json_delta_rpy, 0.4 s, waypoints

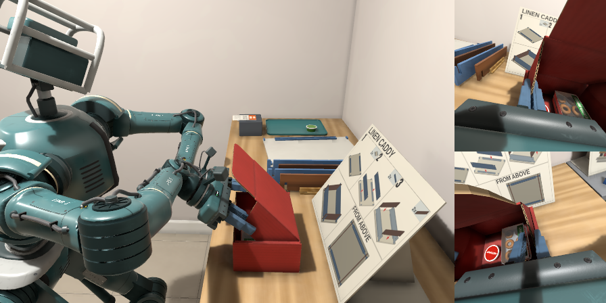R 496 -126 121, 81 -7 -59, -10 -99 -3, 18. L 519 69 108, 99 -5 -16, -5 -100 1, 2. Base. Camera 450 -773 587, 0 92 -40, 100 -1 -2

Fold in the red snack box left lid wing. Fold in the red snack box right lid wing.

{"right": {"position": {"x": -12.3, "y": 1.6, "z": 10.5}, "rotation": {"roll": -0.1, "pitch": 0.1, "yaw": 0.0}}, "left": {"position": {"x": -0.1, "y": 0.2, "z": -0.4}, "rotation": {"roll": 0.0, "pitch": -0.1, "yaw": 0.0}, "grip": 0.00}, "base": {"forward": 0.0, "left": 0.2, "turn_left": 0.0}}
